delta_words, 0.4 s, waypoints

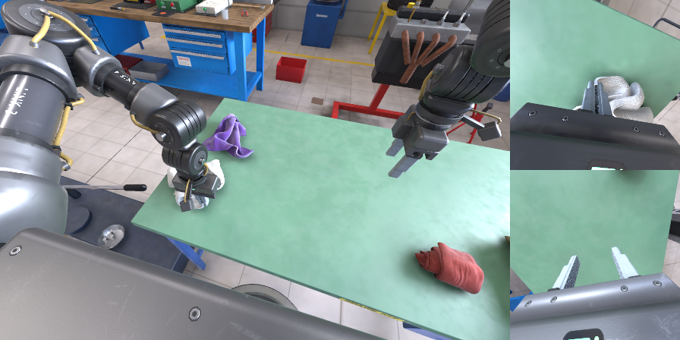R 334 356 304, 0 100 0, -32 0 -95, 60. L -156 526 291, -2 100 1, -98 -2 22, 3. Base. Head 15 52. Camera 1367, 0 79 62, 100 0 0

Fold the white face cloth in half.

R right 0 L right 15 up 56 away 11 cw 9 tipright 1 close 3 E500500
